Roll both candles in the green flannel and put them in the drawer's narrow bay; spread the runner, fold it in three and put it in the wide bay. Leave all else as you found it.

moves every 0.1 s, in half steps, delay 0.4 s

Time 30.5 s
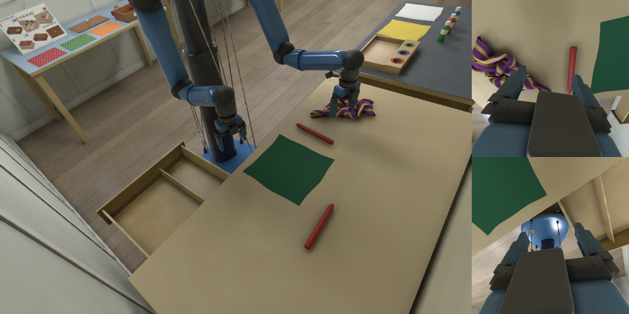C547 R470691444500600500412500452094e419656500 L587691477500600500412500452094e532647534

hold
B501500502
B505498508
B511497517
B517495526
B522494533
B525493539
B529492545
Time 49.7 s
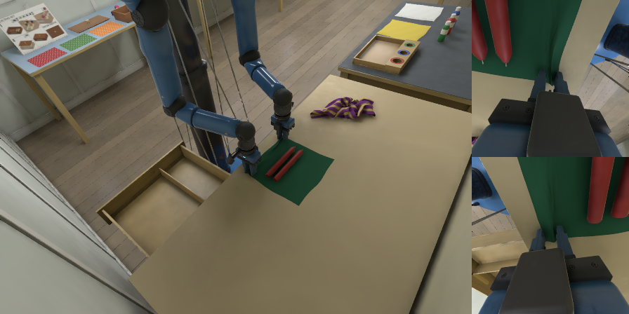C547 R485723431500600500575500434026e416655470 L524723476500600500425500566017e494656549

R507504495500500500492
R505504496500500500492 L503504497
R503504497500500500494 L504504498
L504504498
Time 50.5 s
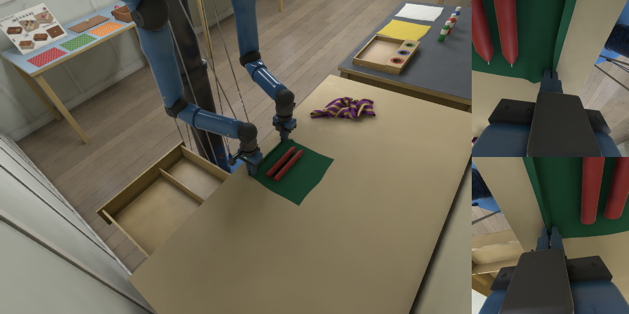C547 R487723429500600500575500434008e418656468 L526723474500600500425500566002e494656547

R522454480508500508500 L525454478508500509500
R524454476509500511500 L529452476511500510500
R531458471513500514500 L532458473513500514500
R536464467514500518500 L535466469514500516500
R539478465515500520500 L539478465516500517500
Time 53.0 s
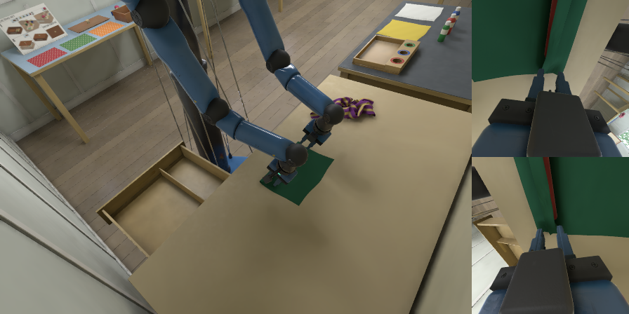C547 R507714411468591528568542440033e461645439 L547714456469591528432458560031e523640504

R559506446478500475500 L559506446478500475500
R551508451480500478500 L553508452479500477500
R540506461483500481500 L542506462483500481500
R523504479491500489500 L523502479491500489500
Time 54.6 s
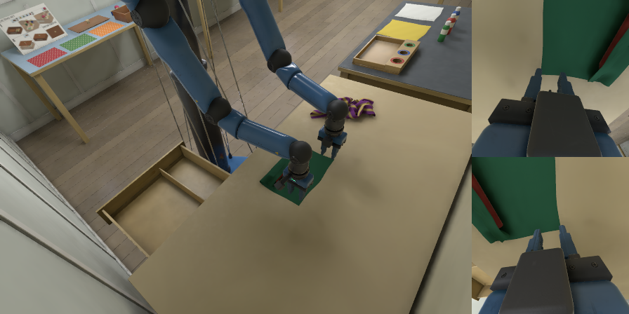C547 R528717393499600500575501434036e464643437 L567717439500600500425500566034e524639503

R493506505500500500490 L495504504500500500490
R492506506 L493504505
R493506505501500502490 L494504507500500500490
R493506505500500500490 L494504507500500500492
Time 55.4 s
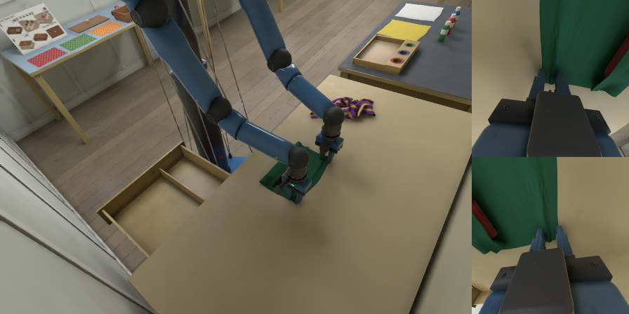C547 R527723394500600500575500434026e464643437 L566723440500600500425501566024e524639503

R493506505500500500492 L494504507500500500493
R493506505500500500492 L495504504500500500495
L499504503
R496506502501500502495 L499504503501500502495
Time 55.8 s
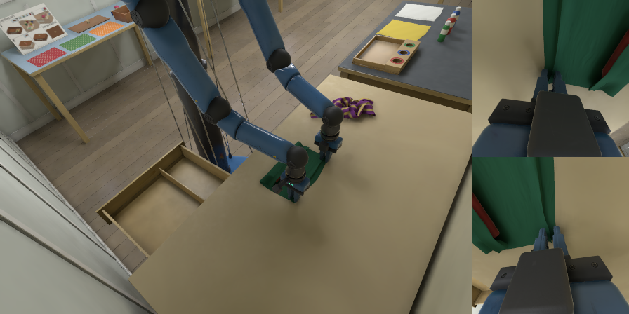C547 R526723395500600500575500434015e462644439 L565723441500600500425500566011e523640504

hold
hold
hold
R493484505499500498500 L497484503499500498500
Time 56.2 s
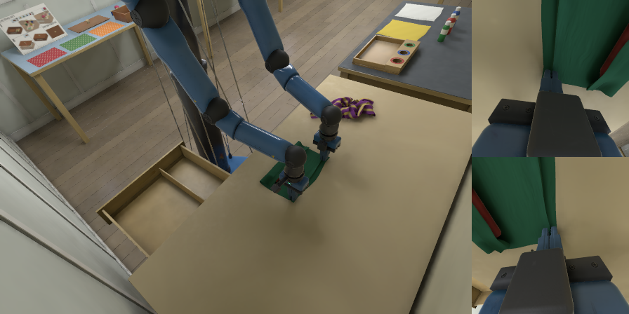C547 R525723395500600500575499434002e462644439 L564723441500600500425501566002e522641505

R489462509496500495500 L494462507496500495500
R483440512492500492500 L490440511494500492500
R476428519491500489500 L480428520491500489500
R465426531487500486500 L468426532486500484500
R454432540484500483500 L457432541483500481500
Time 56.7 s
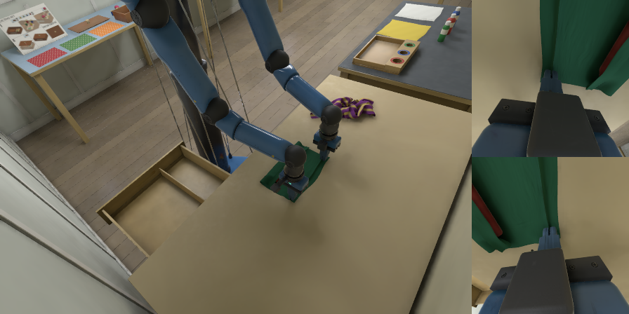C547 R525722396500600499575499434002e460646440 L564722442500600499425501566002e521642506

R444446547482500479500 L447446548482500479500
R438464553481500478500 L441464554481500478500
R435488557479500477500 L436488559481500476500
R435508555479500477500 L435508557479500477500
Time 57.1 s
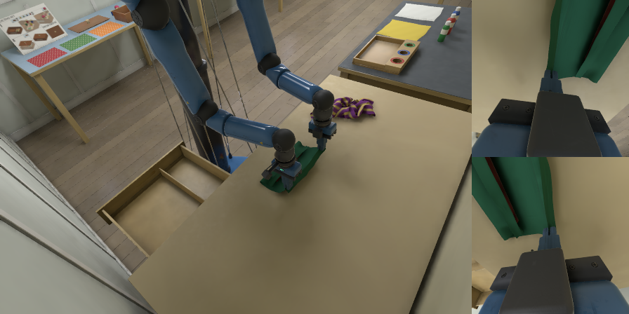C547 R519706401511599490574486435002e443653453 L559706447511599490426515566002e509652523

R443524549480500478500 L444526551480500478500
R454536540480500480500 L457536541482500479500
R467542530483500481500 L467542530486500482500
R475544522486500484500 L475544522487500486500
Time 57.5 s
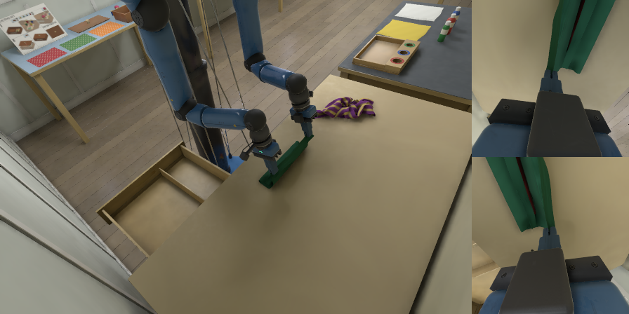C547 R507700411525594478571467438002e425656465 L547700457525594478430534563002e498656541

R479546518490500487500 L479548518488500488500
R480548515491500489500 L483548516488500488500
R484544514491500489500 L486544513491500489500
R487536510492500492522 L488536512494500492522
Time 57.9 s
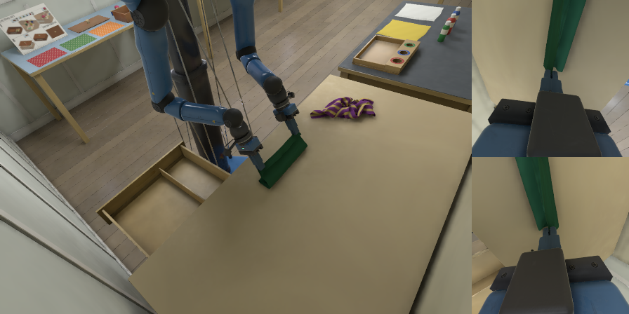C547 R496708421540584464563446445002e399651477 L536708466540584465437554556002e489654565

R492520506496500495500 L492520508
R496506502499500498524 L497506503499500498524
R496498502 L499498503
R497494503500500500518 L495494504500500500524
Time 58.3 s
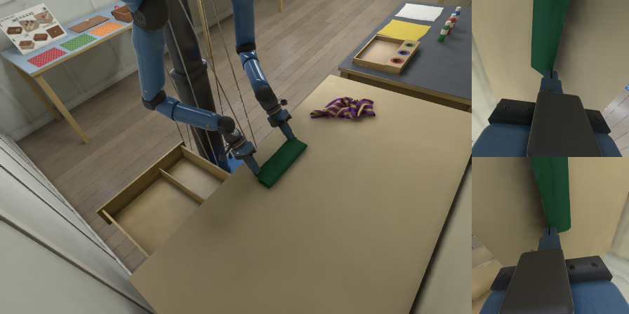C547 R492718424547578458558437449002e393649477 L533718470547578458442563552002e490653571

R495492504 L493492505
R492488506501500502507 L494488507501500502507
R487474510508502509500 L490474511507498510500
R483458512514502518510 L487458515514496518505
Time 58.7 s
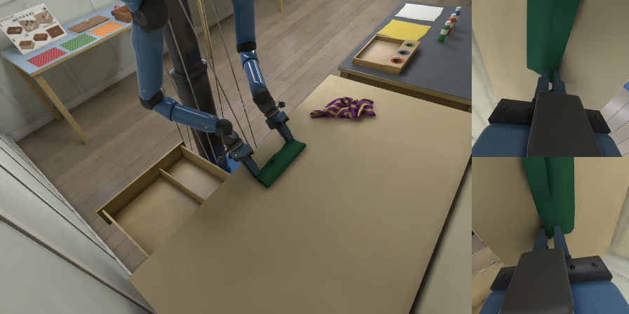C547 R491719425548577458558436449025e392649477 L532719470548577458443564551019e490653571

R480452500519500522500 L500452520518488527500
R477458482521500523506 L516454526520476535500
R478470466520500520500 L529464526518468536500
R481482456515498515507 L540476526517462534500
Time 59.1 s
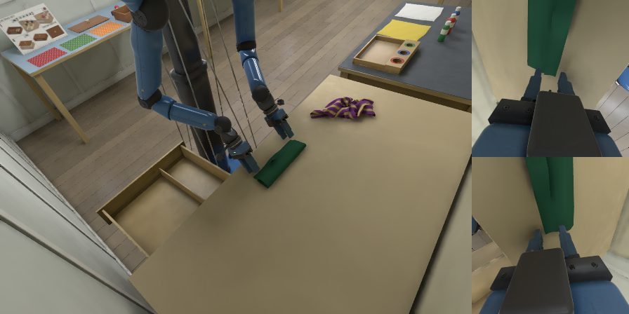C547 R489714427544580460560441446042e391648478 L530714473545580461439559553040e490652573

R482486453513500514500 L545482524516458532500
R481486452514500516506 L547480523515456533503
R480488450514500516500 L548478525512456532500
R480490450514500516507 L552476523509454526505
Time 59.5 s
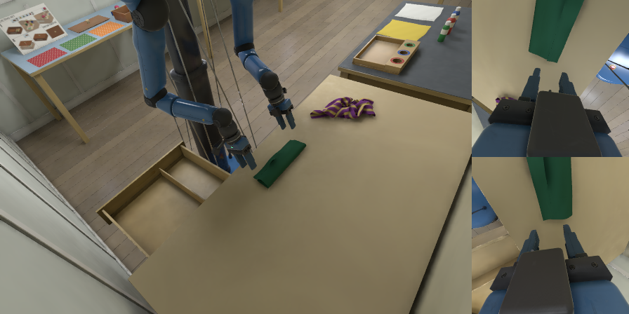C547 R484706422531591473568459440057e400651482 L533706478529594479418535545040e488654563

R480494450514500518500 L558474523506452519500
R480500450514502518505 L563472525500450511500
R480504450515502520500 L567470523496448502500
R481504452514500518504 L568470520494448496500
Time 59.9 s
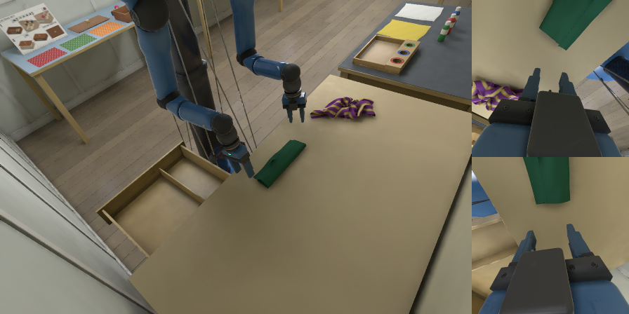C547 R480704413522596482572471437064e410654479 L542702483511599493403512522043e491656552

R484504459512500517500 L561474519493454494500
R486504469510502513500 L548478516493464494503
R492502482 L526486510497480497500
R498500495501500502500
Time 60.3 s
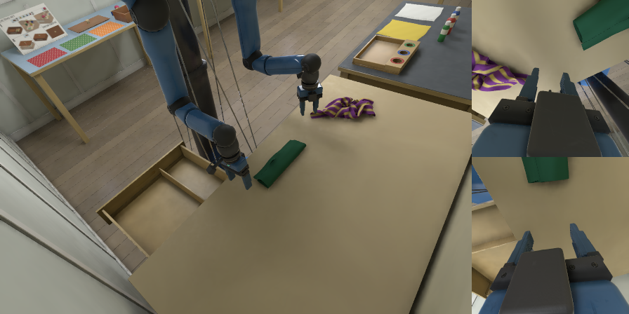C547 R476704402509599493574488434076e422656469 L556696488503600496401503484045e498656544

hold
hold
hold
hold
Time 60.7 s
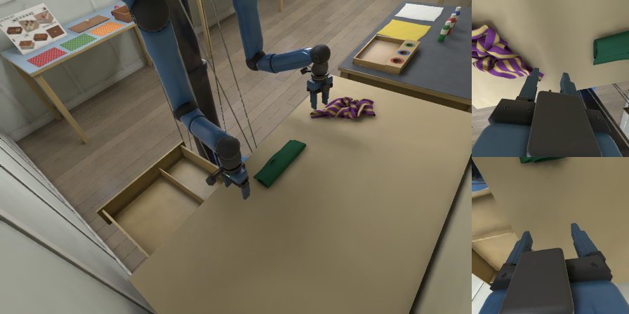C547 R473705394500600500574500433080e428656460 L567691491507599493409504458045e501656542

hold
B501506500
L500500500 B503517500
B504530500
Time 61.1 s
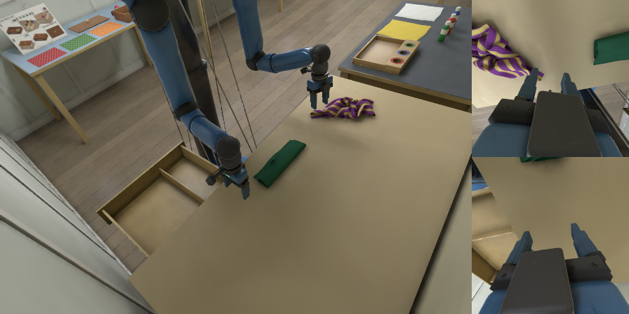C547 R473705395500600500574500433080e428656460 L566691491508599493409504458048e501656542

L507502506500500500500 B506540501
B507549501
B509556501
B509559501
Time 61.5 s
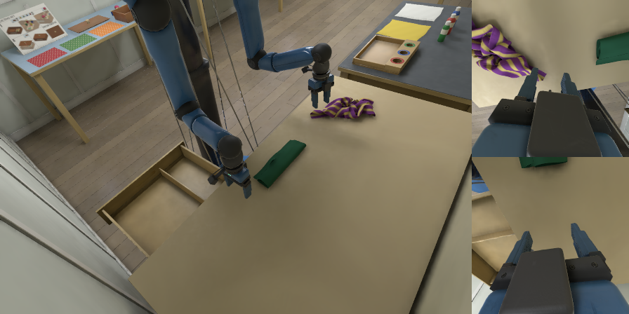C547 R476705397501600501574500433080e431656462 L569691493508599494409505458048e504656544

L500500500 B509559501
B508558501
B508555501
B507548501
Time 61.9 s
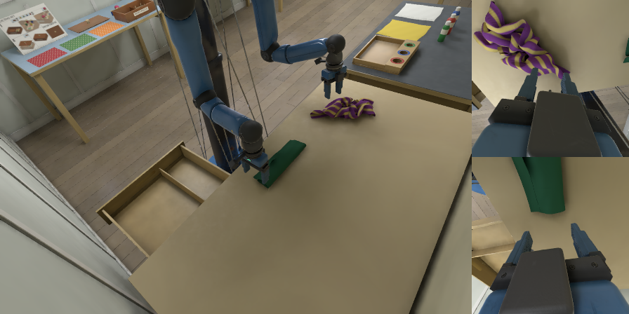C547 R497705415500600500575500434080e452656480 L590691512508599494410505458048e524656562

B506540501
R497500497 B505530501
B503519500
hold
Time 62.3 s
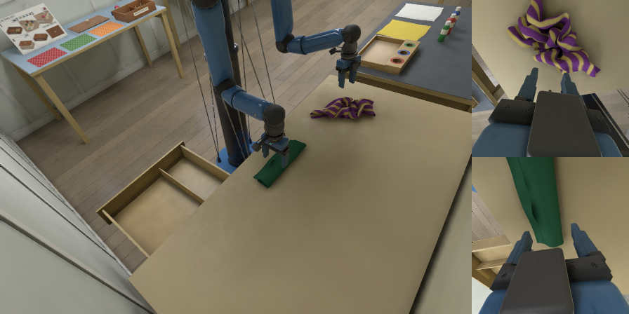C547 R514705430500600500575500434080e466656493 L606691527508599494410504457048e539656575

hold
hold
hold
hold
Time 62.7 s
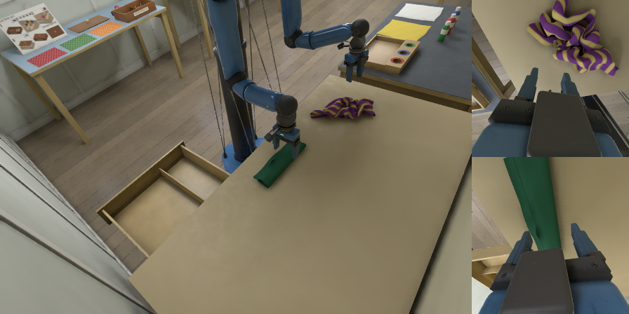C547 R523704438500600500575500434080e477656503 L616691535508599493410504457048e549656585

hold
hold
hold
hold
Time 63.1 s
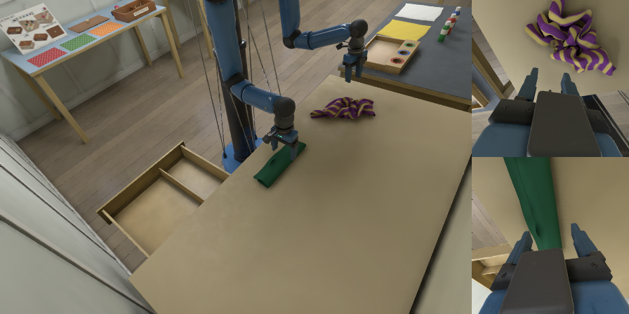C547 R522705437500600500575500434080e477656502 L614691534508599494410505457048e549656585

hold
R497524503500500500497
R494548507
R494564507
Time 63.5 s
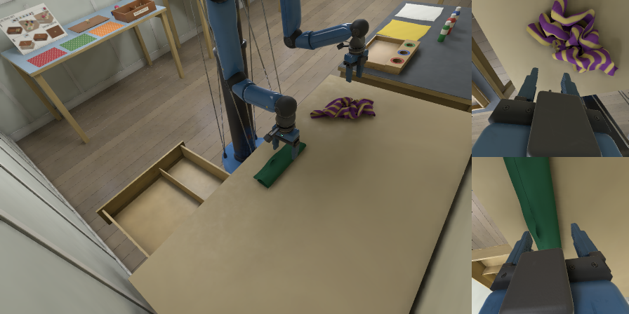C547 R522705437500600500575500434080e477656502 L615691535508599494410505457048e549656585

R497570503500498500497
R499558503
R500538500499500498497
R500518500
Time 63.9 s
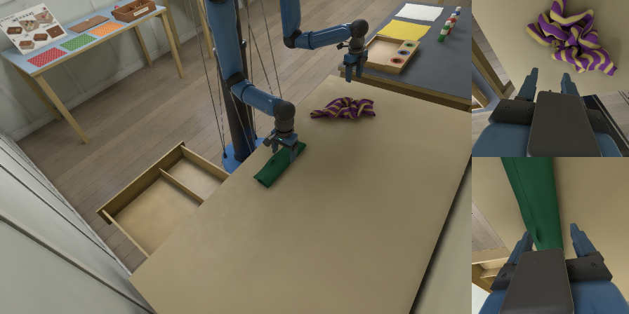C547 R521714438500600500575500434077e476656504 L615691535508599494410505457048e549656585

R498506501500500500497
hold
R500500500500500500497
hold
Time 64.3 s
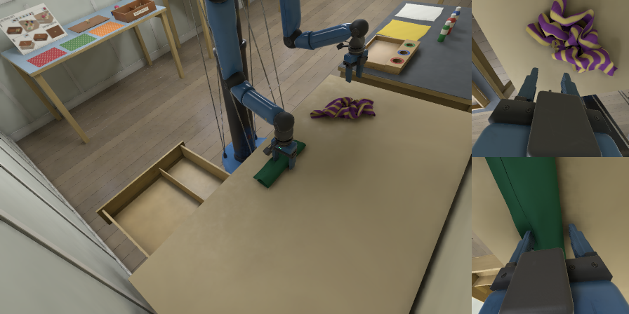C547 R521723438500600500575500434071e476656504 L615691535508599494410505457048e549656585

R502500499500500500497
hold
R500500500498500501497
hold
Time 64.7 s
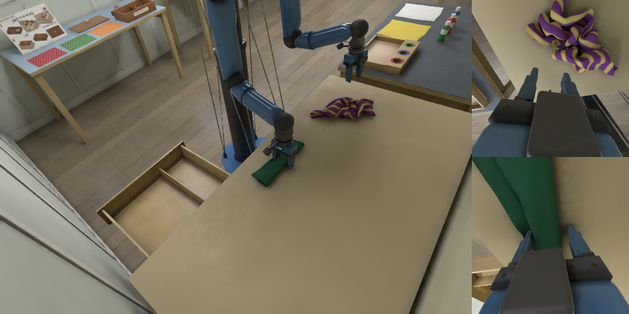C547 R521723439500600501575500434065e476656504 L615691535508599494410505457048e549656585

R500500500499500498497
hold
R500500500500500500497
hold
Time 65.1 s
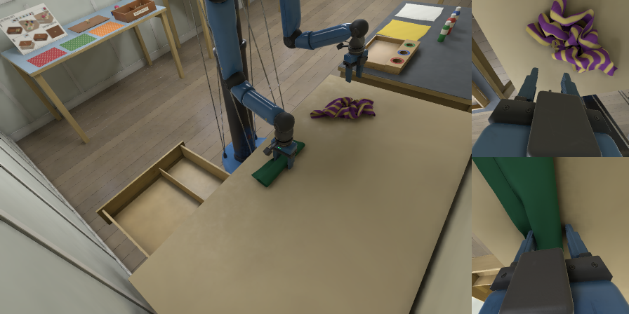C547 R521723439499600500575500434060e476656504 L615691535508599494410505457048e549656585

R500500500500500500497
hold
R500500500500500500497
hold
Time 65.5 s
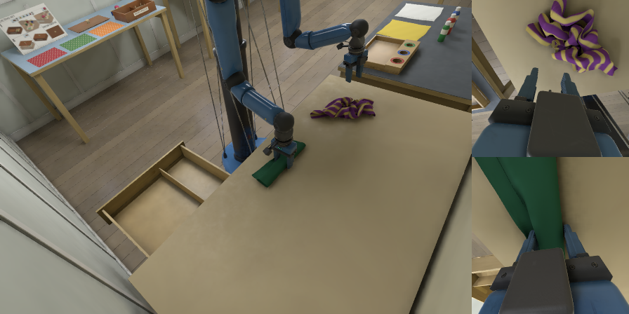C547 R521723439500600500575500434054e476656504 L615691535508599494410505457048e549656585

R500500500500500500497
hold
hold
hold
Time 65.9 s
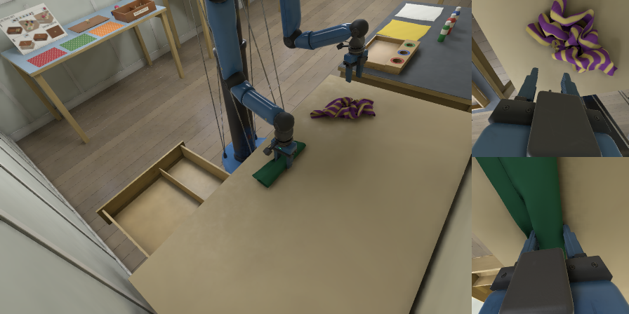C547 R521723439500600500575500434049e476656504 L615691535508599494410505457048e549656585

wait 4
R499480498
R499458498500502500500
R493432494500506500497
R484414488500512500500
R464412472500524500500
R440426454500538500500
R422456438500546500500
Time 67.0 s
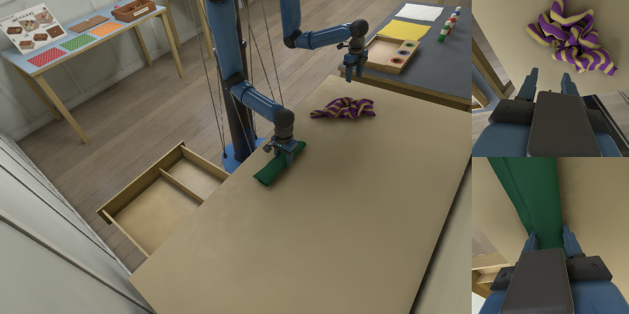C547 R521714438500600500574500433047e476656504 L615691535508599494410505457048e549656585

R413482431500550500500
R406498435501552502500
R401502443501554502500
R394506457500554500500
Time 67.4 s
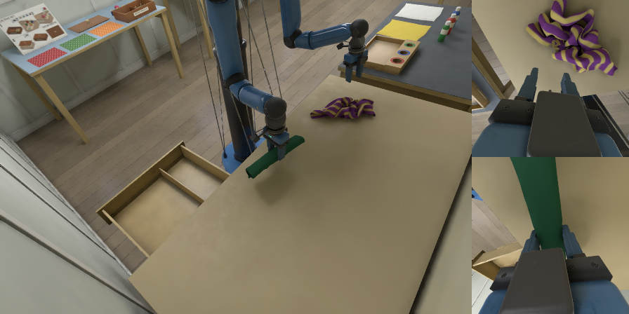C547 R509699429501600500555500416047e477656500 L615691535508599494410505457048e549656585

R390508474502552499500
R395512490503546501500
R404512501503540501500
R421512509503532501500
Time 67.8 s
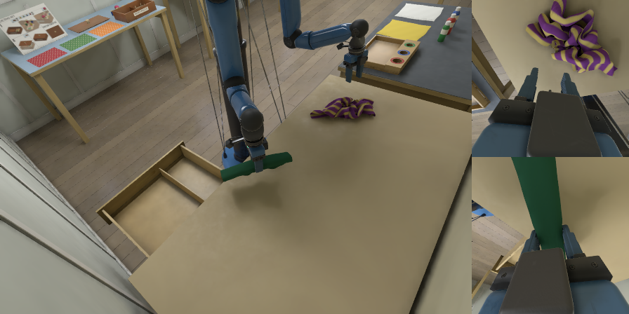C547 R487699416501600501517500402047e475655494 L615691535508599494410505457048e549656585

R431512513503526501500
R424516520503528501500
R408520530503534501500
R399526538504536500500
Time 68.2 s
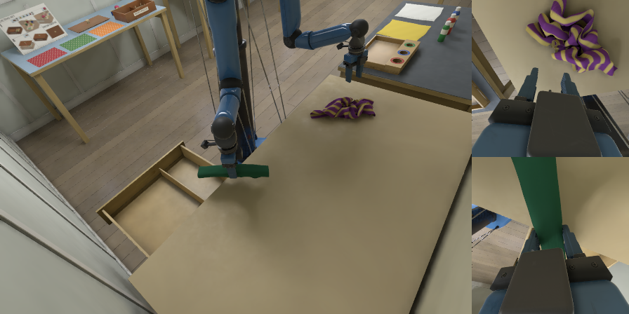C547 R466702416502600503487503401047e472655493 L615691535508599494410505457048e549656585

R396532546505534498500
R397536554507530497500
R402538561508528499500
R411538561506526499500
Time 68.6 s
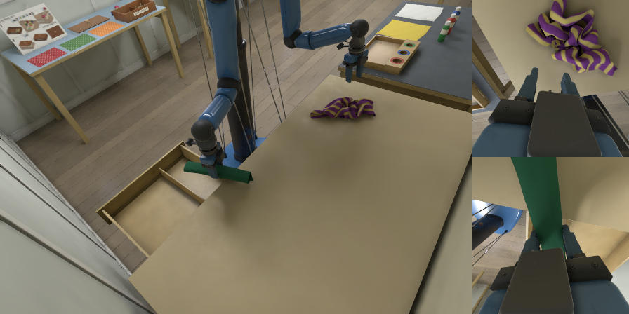C547 R450706421503600504466505406047e470655494 L615691535508599494410505457048e549656585

R421536559506522499500
R438528547506516499500
R455520533504510500500
R477510517503506501500
